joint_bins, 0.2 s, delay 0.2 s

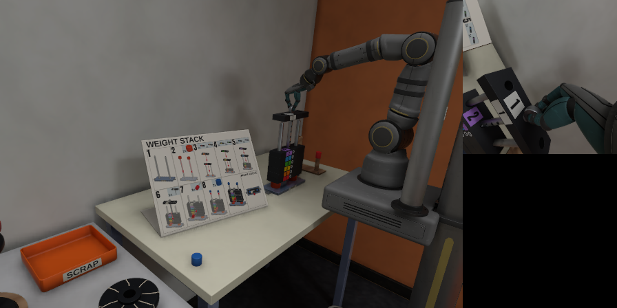R joints 12 -16 7 122 -7 30 -11, 455 -44 344, 11 -26 -96, 99 10 8, 0, tips 16 31 104, 18 43 106, 1 45 105. Torso joints 589. Base. Camera -185 1040 515, 63 -72 -30, -74 -67 5

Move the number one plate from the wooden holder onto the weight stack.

129 129 129 132 126 122 130 0 128 128 128 128 128 128 128 128 128 128 128 128 128
